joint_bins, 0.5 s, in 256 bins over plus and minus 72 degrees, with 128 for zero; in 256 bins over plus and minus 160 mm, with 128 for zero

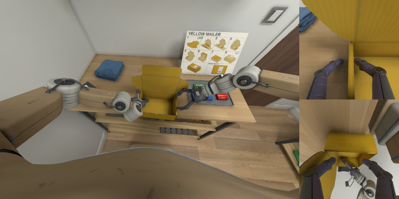R joints 77 43 -100 92 -38 19 -40, 406 -132 103, 0 70 -72, -100 -1 0, 68, tips 0 -42 146, 0 42 146. L joints 61 14 -105 96 -37 -77 -129, 451 98 33, 75 1 -66, 1 -100 0, 26, tips 0 21 146, 0 -21 147. Torso joints 545. Base. Head 5 57. Camera 88 5 600, 53 5 -84, 8 -100 0

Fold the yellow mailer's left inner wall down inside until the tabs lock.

126 132 130 136 130 121 133 137 128 128 128 128 128 128 131 153 165 140 101 189 136 136 128 145 128 128 111 128 128 128 128 128 128 128
